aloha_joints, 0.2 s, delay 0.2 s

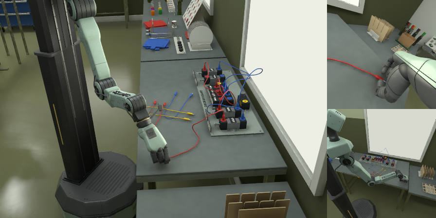R joints 33 22 86 3 -71 9, 644 -326 11, 9 11 -99, 77 -64 0, 11, tips 22 35 129, 24 78 130, 8 53 90, -13 48 80. Torso joints 635. Base. Camera 1142 -1300 906, -38 77 -51, 91 42 -4
[0.585, 0.380, 1.507, 0.051, -1.231, 0.164, 0.09, 0.022, 0.035, 0.129, 0.024, 0.078, 0.130, 0.008, 0.053, 0.090, -0.013, 0.048, 0.080, 0.635, 0.000, 0.000, 0.000]

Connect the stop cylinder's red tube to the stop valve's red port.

[0.584, 0.377, 1.488, 0.052, -1.208, 0.163, 0.09, 0.023, 0.035, 0.128, 0.023, 0.077, 0.131, 0.008, 0.053, 0.090, -0.013, 0.048, 0.079, 0.635, 0.000, 0.000, 0.000]
